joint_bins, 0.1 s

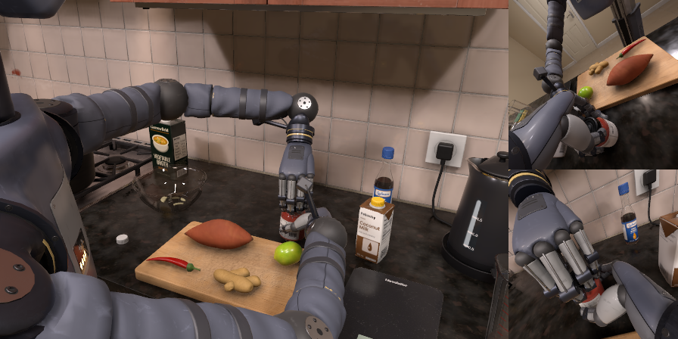R joints 59 -6 -75 56 -96 25 -143, 544 288 35, -35 78 -53, 91 41 -1, 52, tips 16 15 124, 24 81 125, 6 81 126, -10 43 56, -22 42 51. L joints 86 50 -91 69 126 -92 -100, 531 298 88, 0 0 -100, 48 88 0, 28, tips 23 -27 123, 21 -66 124, 4 -75 125, -13 -72 122, -27 -72 109. Torso joints 732. Camera 196 -504 541, 28 88 -39, 95 -30 0

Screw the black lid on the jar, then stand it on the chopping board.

128 128 128 128 128 128 128 97 128 128 128 128 128 128 128 128 128 128 128 128 128 128 128 128 127 128 125 129 126 126 87 128 129 128 128 128 128 128 126 128 128 126 128 128 127 128 128
